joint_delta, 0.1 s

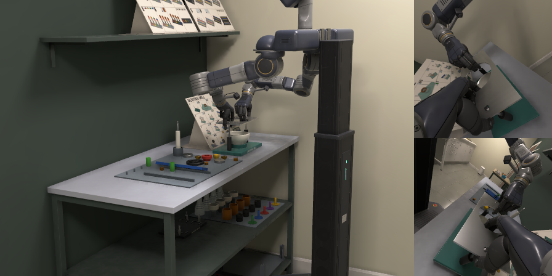R joints 46 62 -68 55 96 -96 -93, 504 -252 141, -6 7 -100, -17 98 8, 43, tips 14 16 123, 23 78 125, 6 71 124, -10 43 56, -22 42 51. L joints 16 74 -97 74 93 -44 -28, 493 -78 141, 1 -2 -100, -18 98 -2, 31, tips 17 -14 123, 17 -74 124, 6 -45 63, -10 -43 56, -22 -42 51. Torso joints 707. Base. Camera -1113 2171 644, 60 -77 -20, -79 -61 -1

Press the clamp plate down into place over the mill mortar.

R499498497500496498491502t500499500i500502500m500502500r500499500l500500500 L497498499496496502504501t500501500i500498500m500500500r500500500l500500500
